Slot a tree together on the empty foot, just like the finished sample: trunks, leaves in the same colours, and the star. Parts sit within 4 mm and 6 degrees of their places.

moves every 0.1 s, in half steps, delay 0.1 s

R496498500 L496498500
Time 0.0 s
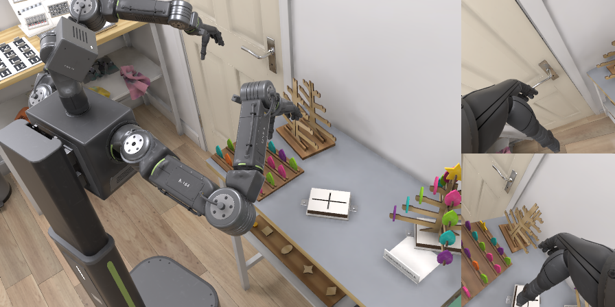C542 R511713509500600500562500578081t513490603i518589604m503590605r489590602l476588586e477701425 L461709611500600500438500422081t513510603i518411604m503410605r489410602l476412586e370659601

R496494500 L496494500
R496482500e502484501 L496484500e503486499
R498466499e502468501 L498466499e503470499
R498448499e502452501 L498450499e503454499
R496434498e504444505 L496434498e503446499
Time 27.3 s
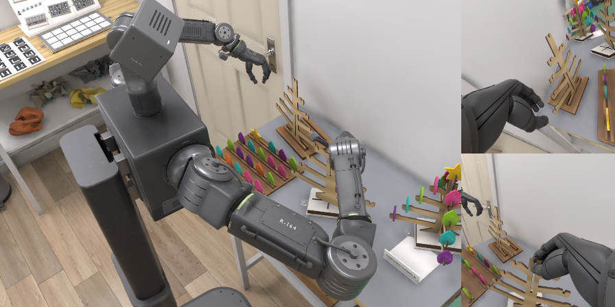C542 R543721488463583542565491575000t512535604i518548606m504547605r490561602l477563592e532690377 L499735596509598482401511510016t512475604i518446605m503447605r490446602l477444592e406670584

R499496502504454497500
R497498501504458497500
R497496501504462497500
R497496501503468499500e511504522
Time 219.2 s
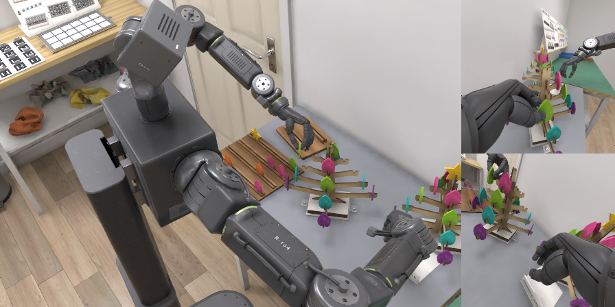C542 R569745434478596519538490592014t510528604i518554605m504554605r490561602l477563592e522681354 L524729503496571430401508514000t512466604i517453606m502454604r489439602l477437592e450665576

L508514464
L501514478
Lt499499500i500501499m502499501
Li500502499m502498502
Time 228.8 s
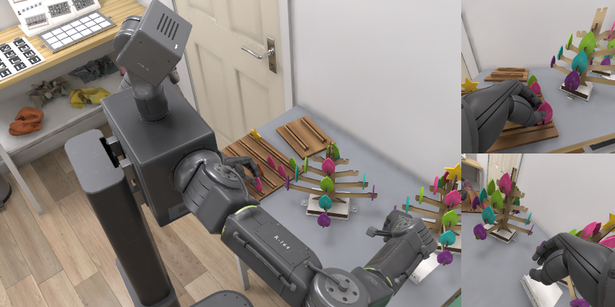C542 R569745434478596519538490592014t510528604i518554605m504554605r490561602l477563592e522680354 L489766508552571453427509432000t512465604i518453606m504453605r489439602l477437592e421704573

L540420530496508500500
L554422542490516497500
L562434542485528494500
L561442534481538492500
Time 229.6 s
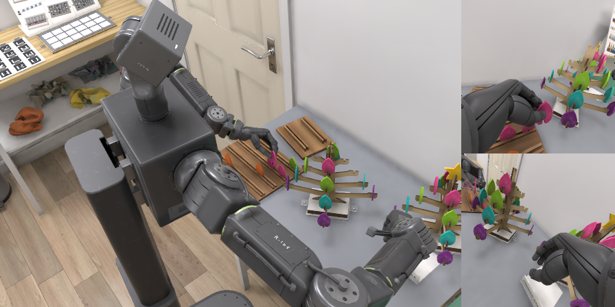C542 R569745434478596519538490592014t510528604i518554605m504554605r490561602l477563592e522680354 L504747516540563434412506452000t512465604i518453606m504453605r489439602l477437592e418686579

L541458495504552497500e555454507
L539458491508552498500e561452505
L538458488513550498500
L537458486517550498500
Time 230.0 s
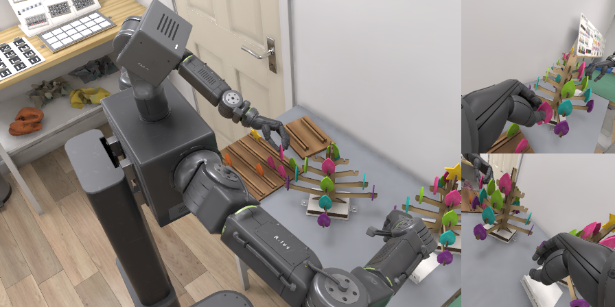C542 R569745434478596519538490592014t510528604i518554605m504554605r490561602l477563592e522680354 L510740515521562425402507479000t512465604i518452606m504453605r489439602l477437592e425680580

L539454482519548499500e564466495
L544448476517544498500e571470490
L558432463512532499500e579458487
L569420451507518499500
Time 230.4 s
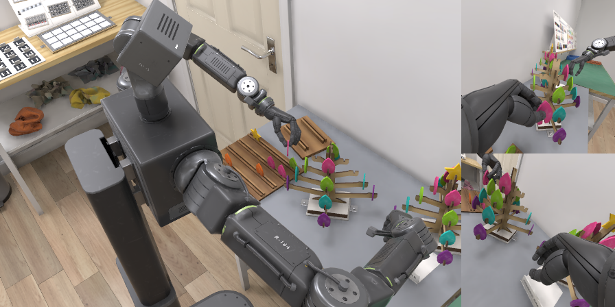C542 R569745434478596519538490592014t510528604i518554605m504554605r490561602l477563592e522680354 L516733512501569428401509507000t512465604i518452606m504453605r489439602l477437592e435674580

L572418441
L568426436
L554448436
L542470438
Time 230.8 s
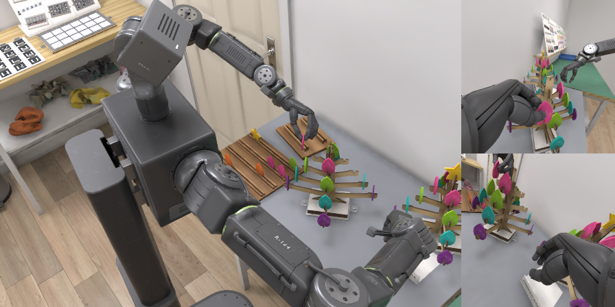C542 R569745434478596519538490592014t510528604i518554605m504554605r490561602l477563592e522680354 L528721504495571430401508515000t512465604i518452606m504453605r489439602l477437592e449664576

L527492449
L512506461
L503508477
hold
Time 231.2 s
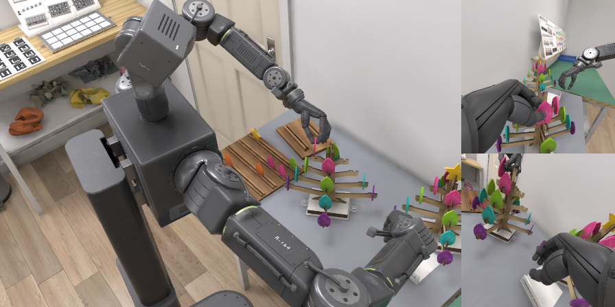C542 R569745433478596519538490592014t510528604i518554605m504554605r490561602l477563592e522680354 L534718495495571430401508515000t512465604i518452606m504453605r489439602l477437592e459659571

hold
hold
hold
L496500498496506491500
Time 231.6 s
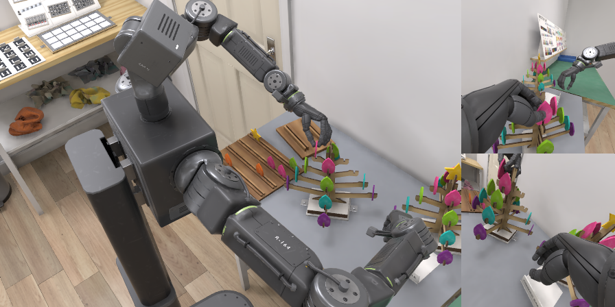C542 R569745433478596519538490592014t510528604i518554605m504554605r490561602l477563592e522680354 L534719494496571430401509515000t512465604i518452606m504453605r489439602l477437592e460659570

L496502498492512485500
hold
L497502505494506490500
L496504503
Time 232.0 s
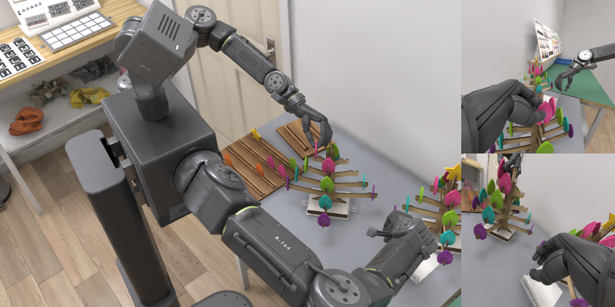C542 R569745433478596519538490592014t510528604i518554605m504554605r490561602l477563592e522680354 L534720493496570428403514519000t512465604i518452606m504453605r489439602l477437592e458666572

L497508501
L496514500
L497520501
L497522501
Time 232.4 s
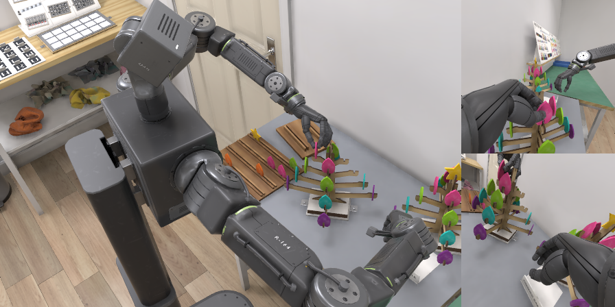C542 R569745433478596519538490592014t510528604i518554605m504554605r490561602l477563592e522680354 L534721493497569427403516519000t512465604i518452606m504453605r489439602l477437592e457670573

L497522501
L497518501
L497514501
hold
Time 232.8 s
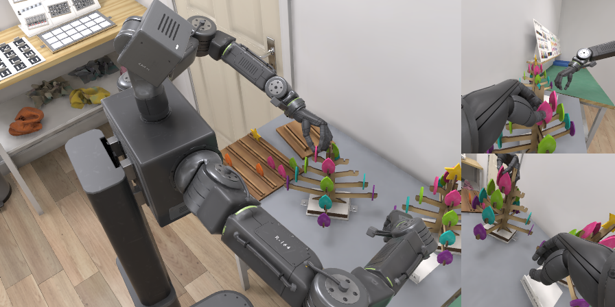C542 R569745434478596519538490592014t510528604i518554605m504554605r490561602l477563592e522680354 L534724494497568427403516519000t512465604i518452606m504453605r489439602l477437592e457674573

hold
hold
hold
Lt498511500i500494500m500493499
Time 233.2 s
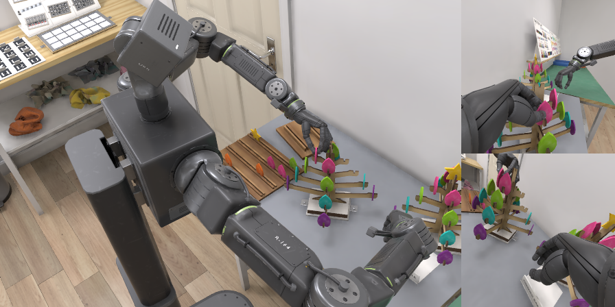C542 R569745433478596519538490592014t510528604i518554605m504554605r490561602l477563592e522680354 L534725494497568427403516519000t513465604i518452606m504453605r489439602l477437592e457675573

Lt498512499m501493499
Lt499512499i499494500
Lt499506500i500496500m500494500
Lt500499501i500499500m499498501
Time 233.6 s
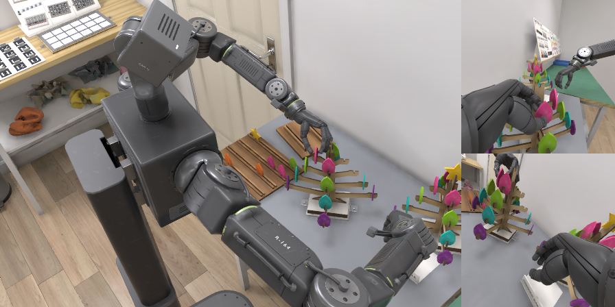C542 R569745433478596519538490592014t510528604i518554605m504554605r490561602l477563592e522680354 L534725494497568427403516519017t511476603i517446606m505446604r489439602l477437592e457675573

Lt500496501
Lt500496501m499501501
hold
hold
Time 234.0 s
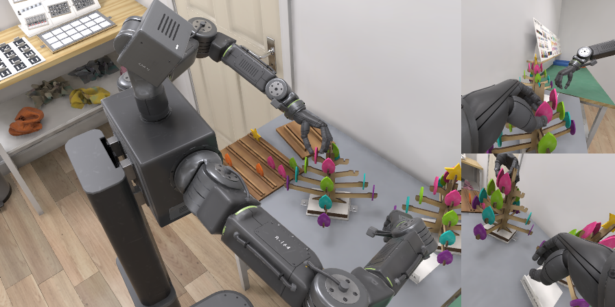C542 R569745433478596519538490592014t510528604i518554605m504554605r490561602l477563592e522680354 L534725494497568427403516519015t511473604i517446606m504445605r489439602l477437592e457675573

Lt500499500
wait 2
L497486514
L502474530
L514464555
L527466573498498499500
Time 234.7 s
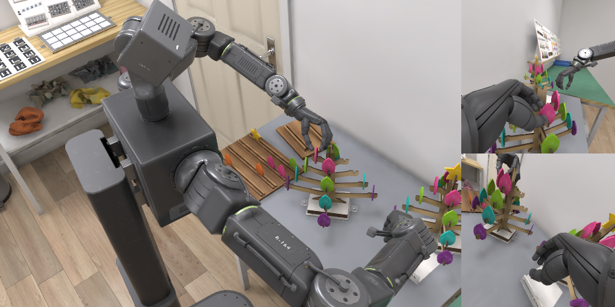C542 R569745433478596519538490592014t510528604i518554605m504554605r490561602l477563592e522680354 L534723496497569427403516519014t511472604i517446606m503445605r489439602l477437592e456674573

L526480595497492501500
L512502606496486500500
L477528603496476500500
L444550588496466500500
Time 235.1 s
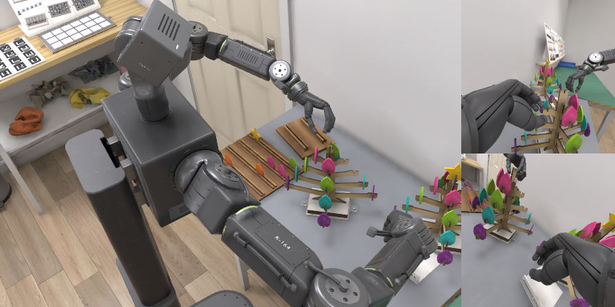C542 R569745433478596519538490592014t510528604i518554605m504554605r490561602l477563592e522680354 L538721511500567426402516515014t511472604i517446606m503445605r489439602l477437592e450678575

L428562564498456504500
L427566540500452504500
L436562523500450504500
L444556516500450504500e499432506
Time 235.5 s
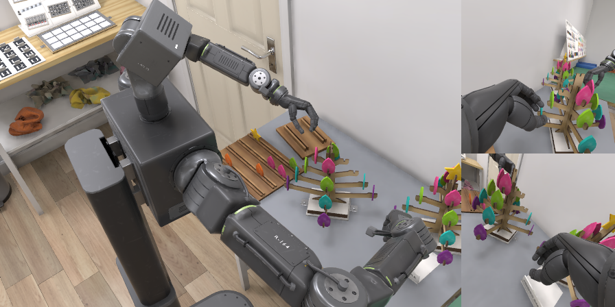C542 R569745434478596519538490592014t510528604i518554605m504554605r490561602l477563592e522680354 L529731521516567428402515491014t511472604i517446606m503445605r489439602l477437592e437679579

L450552517499448506500
L452552522502448508500
L454552528504448509500
L453552529504448509500e498512499
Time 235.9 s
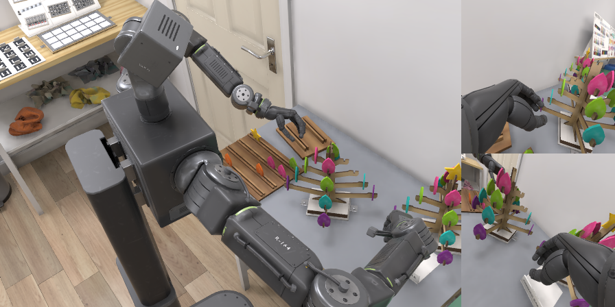C542 R569745433478596519538490592014t510528604i518554605m504554605r490561602l477563592e522680354 L522739523534567434407512464014t511472604i517446606m503445605r489439602l477437592e436670580

L454552532504448509500e480538503
L454554535502450508500e461560504
L456552540503460506500e452564502
L460550546502470505500e443556501
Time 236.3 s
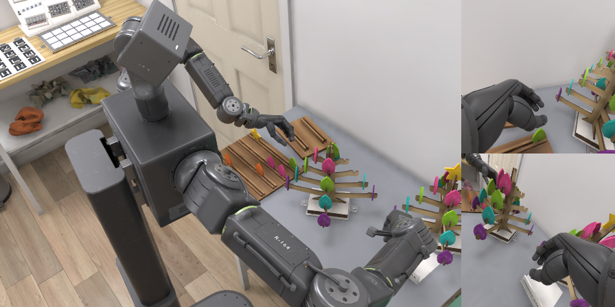C542 R569745434478596519538490592014t510528604i518554605m504554605r490561602l477563592e522680354 L515747529548570447421509440014t511472604i517446606m503445605r489439602l477437592e434674580

L465542545e445540501
L473534538
L482522525
hold
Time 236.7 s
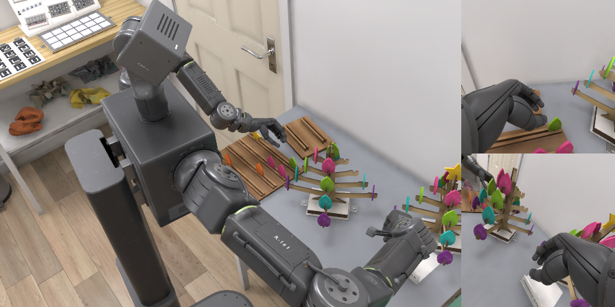C542 R569745434478596519538490592014t510528604i518554605m504554605r490561602l477563592e522680354 L510754536552571452427508432014t511472604i517446606m503445605r489439602l477437592e425682580

hold
hold
hold
L506512492
L516526483
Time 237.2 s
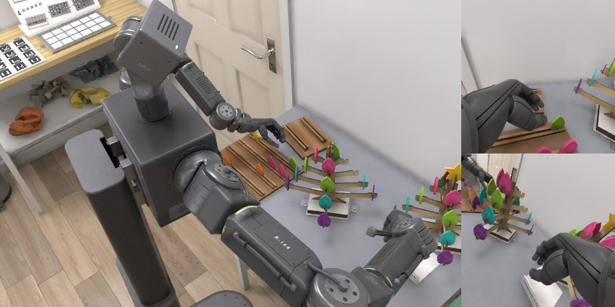C542 R569745434478596519538490592014t510528604i518554605m504554605r490561602l477563592e522680354 L510755537552571452427508432014t511472604i517446606m503445605r489439602l477437592e424682580

L527542471
L532552465
L531556467502498501500
L526554473
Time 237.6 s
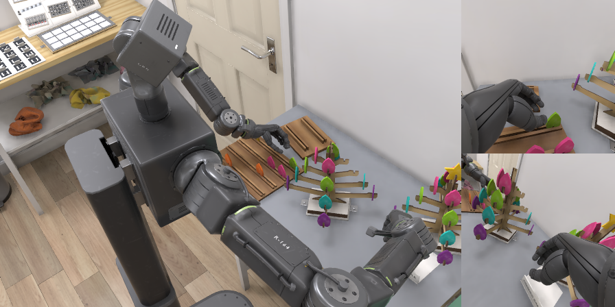C542 R569745434478596519538490592014t510528604i518554605m504554605r490561602l477563592e522680354 L513761533552571452427508433014t511472604i517446606m503445605r489439602l477437592e431686579

L517546482
L511536488
hold
hold
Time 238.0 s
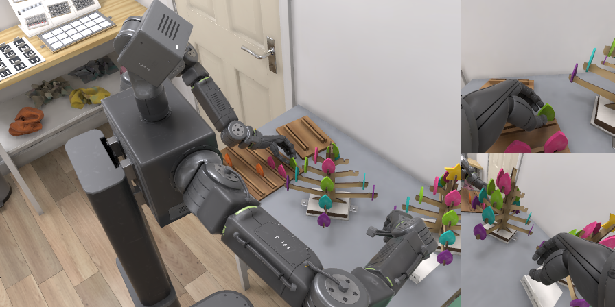C542 R569745434478596519538490592014t510528604i518554605m504554605r490561602l477563592e522680354 L517769530552572453427508432014t511472604i517446606m503445605r489439602l477437592e438692576

L498504499
hold
hold
hold
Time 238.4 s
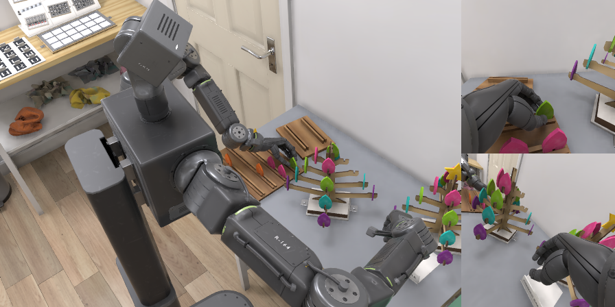C542 R569745434478596519538490592014t510528604i518554605m504554605r490561602l477563592e522680354 L518770530552572453427508432014t511472604i517446606m503445605r489439602l477437592e439693575

Lt500493499i500505499m500506500
Li500506500m500507501
Li500506500m500507500
Li500504500
Lt500498500
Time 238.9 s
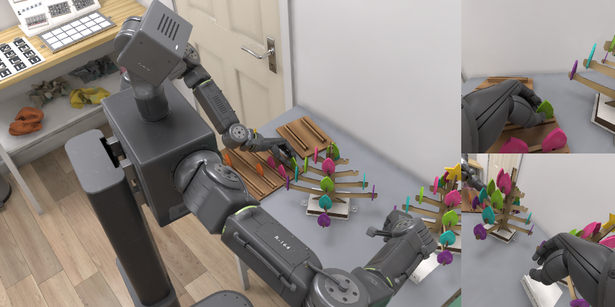C542 R569745434478596519538490592014t510528604i518554605m504554605r490561602l477563592e522680354 L518770529552572453427508432003t511466603i518451606m503451606r489439602l477437592e439694575

Lt501497500m500503498
Lt501494500i500503499m500505498
Lt502492499
Lt502491498i500504498m500506498
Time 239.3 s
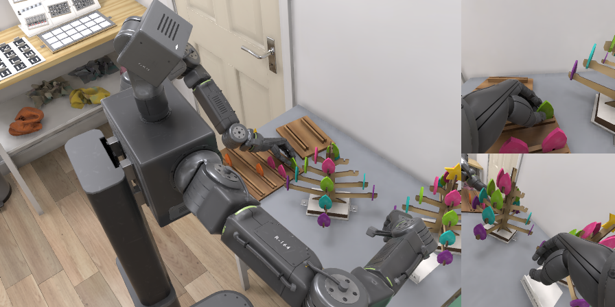C542 R569745434478596519538490592014t510528604i518554605m504554605r490561602l477563592e522680354 L518770530552572453427508432001t511466604i518452606m503452605r489439602l477437592e439693575

Lt502492497m501507498
Lt501495498i500505498m501507497
hold
hold
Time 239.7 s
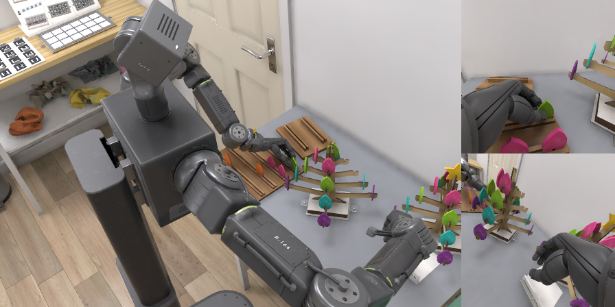C542 R569745434478596519538490592014t510528604i518554605m504554605r490561602l477563592e522680354 L518770530552572453427508432000t512466605i518453605m504453606r489439602l477437592e439693575

L498496499
L498492499
L497488501
L499484502
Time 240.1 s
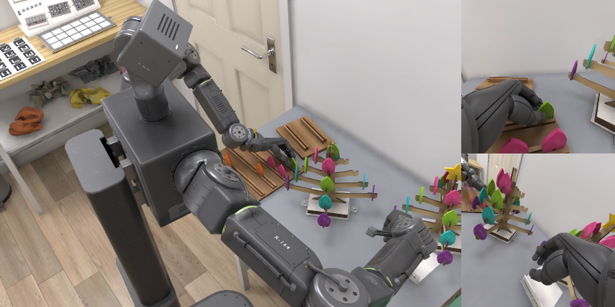C542 R569745434478596519538490592014t510528604i518554605m504554605r490561602l477563592e522680354 L518770529552572453427508432000t512466605i518454605m504453606r489439602l477437592e439693575

L499480502
L504474502
L514456503498502499500
L528434503496506498500
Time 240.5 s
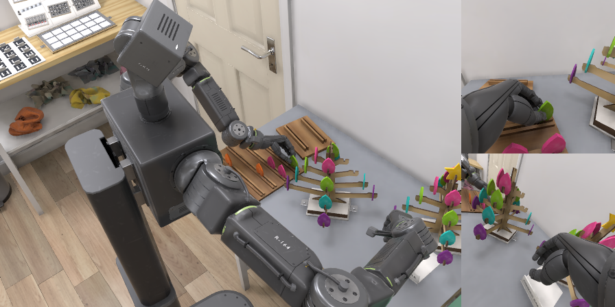C542 R569745434478596519538490592014t510528604i518554605m504554605r490561602l477563592e522680354 L518767530552572453427508432000t512467605i518454605m504455605r489439602l477437592e439692576

L551412507491514495500
L571400511488524493500
L590396514483532493500
L601396515483540493500e537440499
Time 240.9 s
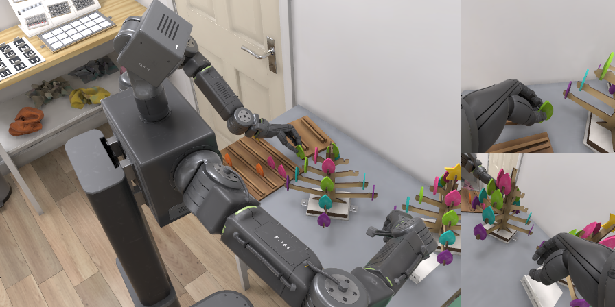C542 R569745434478596519538490592014t510528604i518554605m504554605r490561602l477563592e522680354 L525755530550569448423507436000t512467605i518454605m504455605r489439602l477437592e439684578

L608400514485544494500e549450492
L611404509489548494500e555478486
L606412500496548495500e553510481
L601418485501548498500e560534473
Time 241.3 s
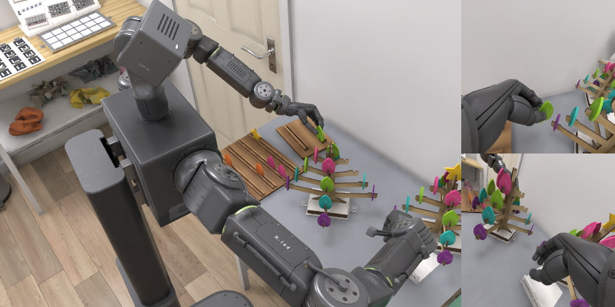C542 R569745434478596519538490592014t510528604i518554605m504554605r490561602l477563592e522680354 L542739532538562431411506455000t512467605i518454605m504455605r489439602l477437592e445676577

L587428464505548498500e571532465
L574438442510548498500
L553454413513548498500
L533468391515546497500
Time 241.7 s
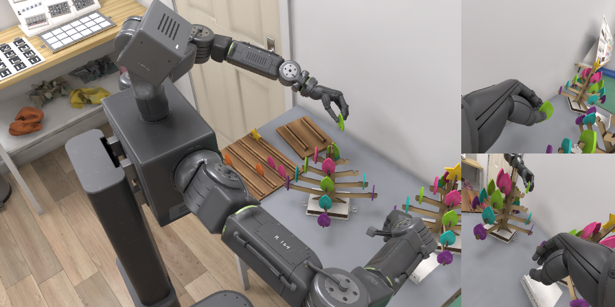C542 R569745434478596519538490592014t510528604i518554605m504554605r490561602l477563592e522680354 L557727527519563425402507481000t512467605i518454605m504455605r489439602l477437592e456680572

L512484375515544497500
L501494369515540497500
L493506376511530497500e559488457
L489516388e553486460
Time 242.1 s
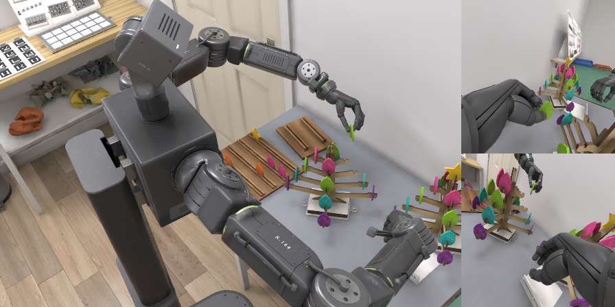C542 R569745433478596519538490592014t510528604i518554605m504554605r490561602l477563592e522680354 L560724509501569428401508507000t512467605i518454605m504455605r489439602l477437592e468680565

L491522407e537490468
L490526425e534496470
L491526443e524504476
L492524460e519504481
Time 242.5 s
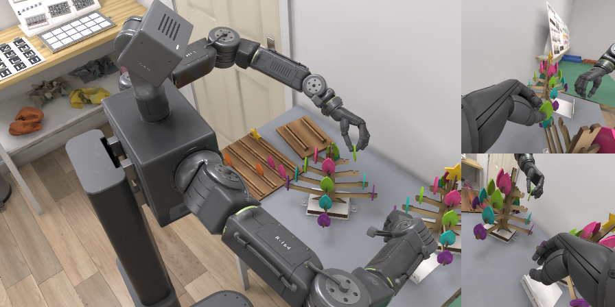C542 R569745433478596519538490592014t510528604i518554605m504554605r490561602l477563592e522680354 L560727492496571430401509515000t512467605i518454605m504455605r489439602l477437592e475678560

L494514477e511506488
Le509506491
hold
hold
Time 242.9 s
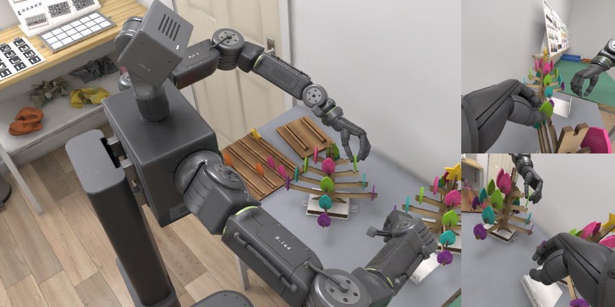C542 R569745433478596519538490592014t510528604i518554605m504554605r490561602l477563592e522680354 L559730487496571430401509515000t512467605i518454605m504455605r489439602l477437592e477678558

hold
L500500500503510504500
L502500501502522508500
L502500501502532510500
L504498502500534509500
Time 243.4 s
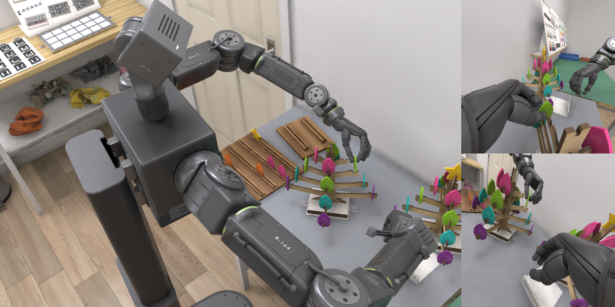C542 R569745433478596519538490592014t510528604i518554605m504554605r490561602l477563592e522680354 L559731487490572431402506521000t512467605i518454605m504455605r489439602l477437592e478681556

L501498503499524506500
hold
hold
L496498500500502500500
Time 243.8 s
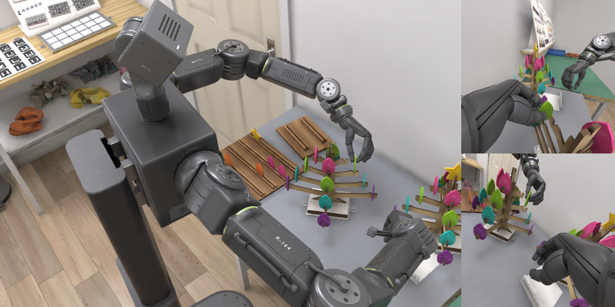C542 R569745433478596519538490592014t510528604i518554605m504554605r490561602l477563592e522680354 L560731487479571433406503533000t512467605i518454605m504455605r489439602l477437592e480684553

L496504500
L497508501
L497516501
L497518501
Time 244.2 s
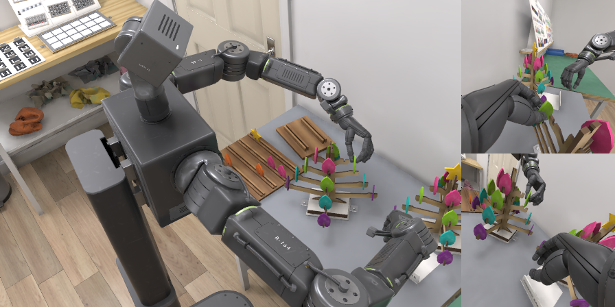C542 R569745433478596519538490592014t510528604i518554605m504554605r490561602l477563592e522680354 L559731487478571433406503534000t512467605i518454605m504455605r489439602l477437592e480685552

L497520501
L497520501
L496518500
L496514500
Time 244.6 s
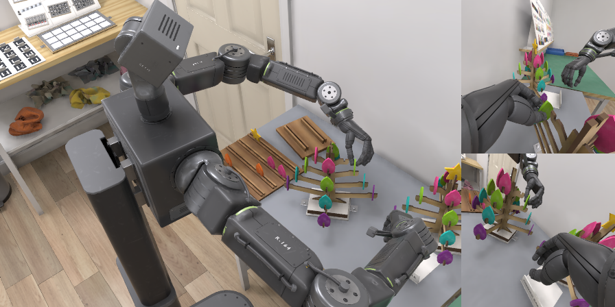C542 R569745433478596519538490592014t510528604i518554605m504554605r490561602l477563592e522680354 L560734487478571433406503534000t512467605i518454605m504455605r489439602l477437592e480687552

L497508501
hold
hold
hold
